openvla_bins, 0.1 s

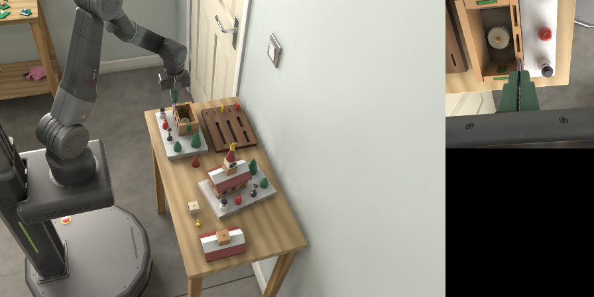R -187 -192 1616, -7 64 77, -95 18 -24, 2. Base. Camera 1273, 7 -63 -77

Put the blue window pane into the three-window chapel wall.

129 129 129 128 128 128 8 128 128 128
